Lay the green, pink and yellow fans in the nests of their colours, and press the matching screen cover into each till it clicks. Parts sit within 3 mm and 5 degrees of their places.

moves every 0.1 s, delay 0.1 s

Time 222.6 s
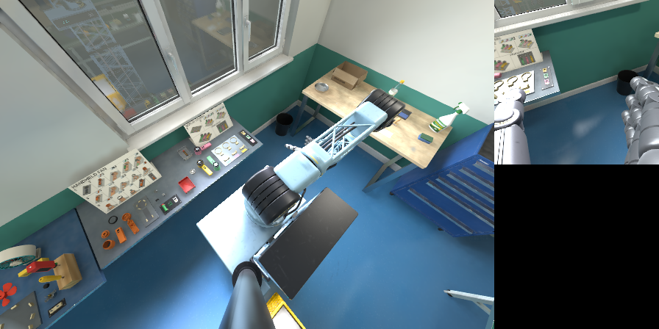C561 R602752433458539582591519538152t500408676i530590678m500590678r470590678e625610366

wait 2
R500499500
Re500499499
Re499500500
Re499500499
Re499499499
Re499500499
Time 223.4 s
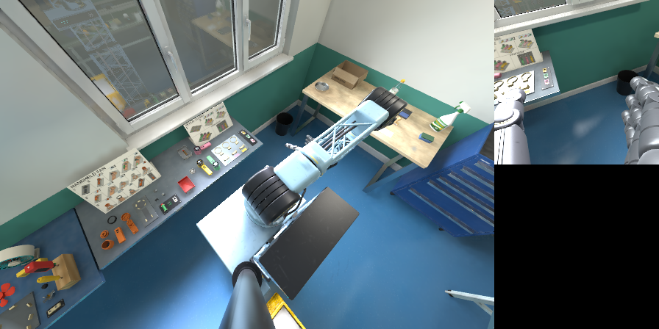C561 R602750433458539582591519538152t500408676i530590678m500590678r470590678e625607366

Re498500499
Re497500499
Re497500498
Re497500497
R500499500e497500497
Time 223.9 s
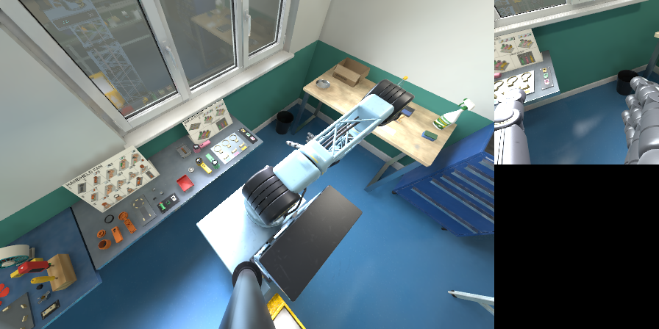C561 R602742433458539582591518538152t500408676i530590678m500590678r470590678e624600365

Re496500497
Re496500497
Re496501497
Re496500496
Re495501496
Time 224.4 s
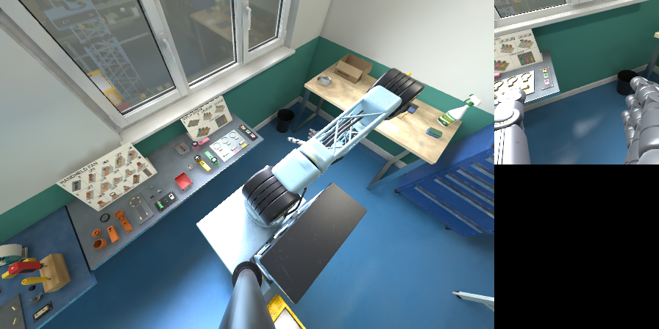C561 R602732433458539582591519538152t500408676i530590678m500590678r470590678e622590364

Re494501496
Re494501496
Re494501495
Re494502495
Re493502495
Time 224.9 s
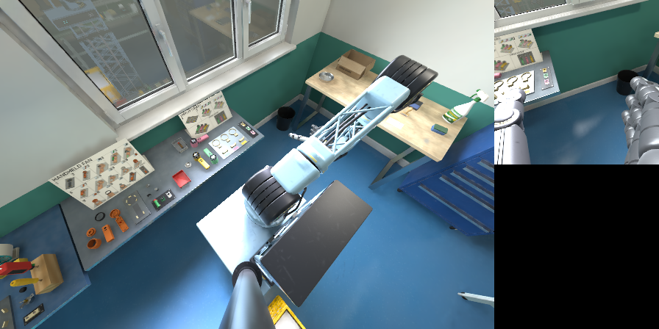C561 R601721433458539582591518538152t500408676i530590678m500590678r470590678e619579361

Re493502495
Re493502495
Re493502494
Re492503494
Re491503494
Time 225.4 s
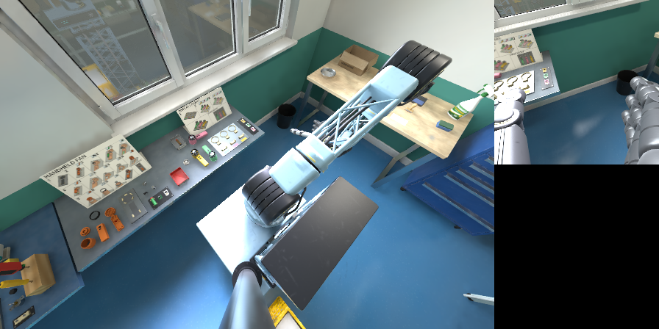C561 R602710433458539582591518538152t500408676i530590678m500590678r470590678e616569359

Re491503494
Re492503493
Re492503493
Re492504494
Re493503495
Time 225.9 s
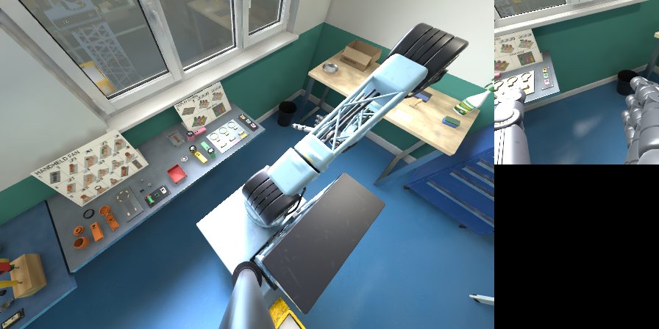C561 R601698433458539582591519538152t500408676i530590678m500590678r470590678e611559356

Re494503496
Re495503497
R500501500e496503497
Re497503498
R500501500
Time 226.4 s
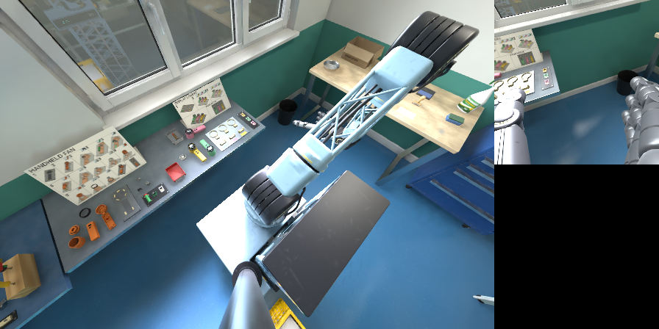C561 R602692433458539582591519538152t500408676i530590678m500590678r470590678e608554353

hold
hold
hold
hold
R495501500499496499500t500501500i500499500m500499500r500499500
R489503500498491498500t500504500i500495500m500495500r500495500
